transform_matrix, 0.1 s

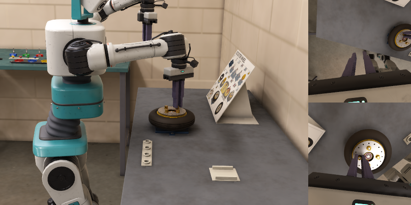R 465 39 949, 1 0 -100, -92 -39 -1, 12. L 384 334 1150, 0 0 -100, 20 -98 0, 24. Base. Camera -2 -1583 1486, 21 93 -30, 98 -21 2
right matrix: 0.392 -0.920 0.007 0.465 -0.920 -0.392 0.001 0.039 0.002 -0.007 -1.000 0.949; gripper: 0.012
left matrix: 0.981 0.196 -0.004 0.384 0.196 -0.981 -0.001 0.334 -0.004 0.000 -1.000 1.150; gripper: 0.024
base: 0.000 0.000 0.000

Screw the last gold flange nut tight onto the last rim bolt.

right matrix: 0.124 -0.992 -0.002 0.464 -0.992 -0.124 -0.003 0.040 0.003 0.002 -1.000 0.948; gripper: 0.022
left matrix: 0.981 0.196 -0.003 0.384 0.196 -0.981 -0.001 0.334 -0.004 0.001 -1.000 1.150
